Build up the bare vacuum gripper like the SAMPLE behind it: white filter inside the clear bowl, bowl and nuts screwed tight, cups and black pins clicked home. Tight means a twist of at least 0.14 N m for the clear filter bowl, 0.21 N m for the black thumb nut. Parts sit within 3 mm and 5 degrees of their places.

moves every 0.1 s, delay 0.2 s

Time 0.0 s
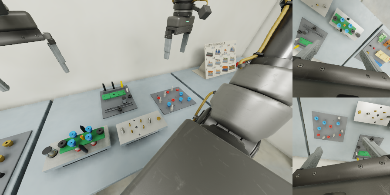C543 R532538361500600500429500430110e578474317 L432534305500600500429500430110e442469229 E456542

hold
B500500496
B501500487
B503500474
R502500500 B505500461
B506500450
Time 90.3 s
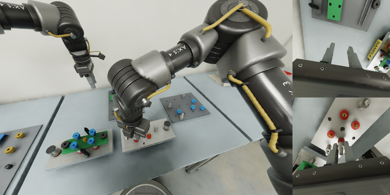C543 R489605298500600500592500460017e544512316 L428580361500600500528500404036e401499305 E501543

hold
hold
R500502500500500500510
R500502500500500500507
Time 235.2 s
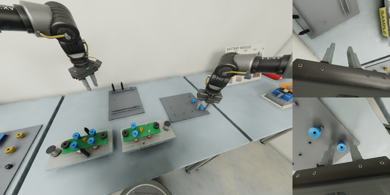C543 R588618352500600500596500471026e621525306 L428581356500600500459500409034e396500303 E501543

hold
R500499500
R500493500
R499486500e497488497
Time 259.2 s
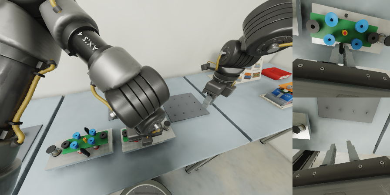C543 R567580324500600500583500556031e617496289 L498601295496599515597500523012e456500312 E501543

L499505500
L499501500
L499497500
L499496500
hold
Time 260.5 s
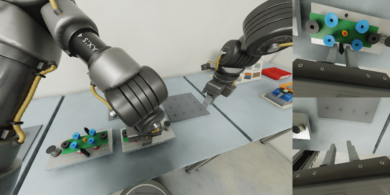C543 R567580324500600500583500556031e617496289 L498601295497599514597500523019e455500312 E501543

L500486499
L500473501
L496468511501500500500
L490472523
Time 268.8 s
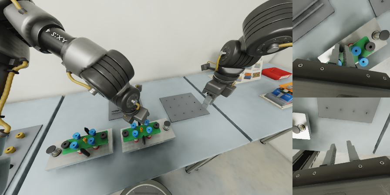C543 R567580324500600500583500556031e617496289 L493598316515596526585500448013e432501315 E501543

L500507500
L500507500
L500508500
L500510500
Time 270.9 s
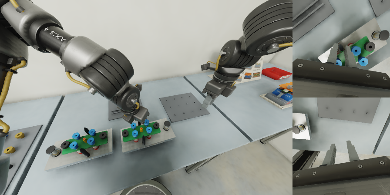C543 R567580324500600500583500556031e617496289 L493594316515596525586500448020e430498312 E501543

L500461499500500500540
L500462500500500500540
L500469500500500500540e491483483
L501476500500500500540e494487486
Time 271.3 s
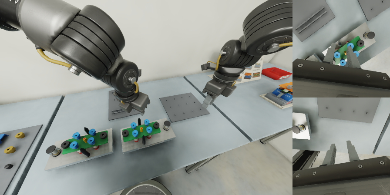C543 R567580324500600500583500556031e617496289 L493575316515595526586500448052e425489304 E501543

L500487500500500500540e497493492
L500496501500500500536
hold
hold
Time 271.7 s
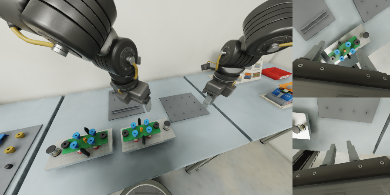C543 R567580324500600500583500556031e617496289 L493571316515595526585500448109e423486301 E501543

hold
hold
hold
hold
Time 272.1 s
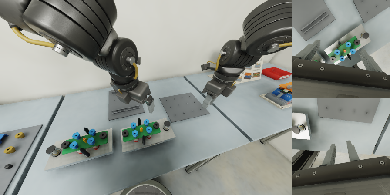C543 R567580324500600500583500556031e617496289 L493571316515595526586500448110e423486301 E501543

hold
hold
hold
hold
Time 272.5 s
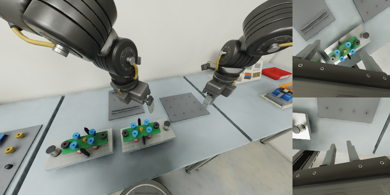C543 R567580324500600500583500556031e617496289 L493571316515595526586500448110e423486301 E501543

hold
hold
hold
hold
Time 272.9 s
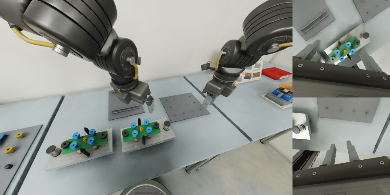C543 R567580324500600500583500556031e617496289 L493571316515595526586500448110e423486301 E501543

done
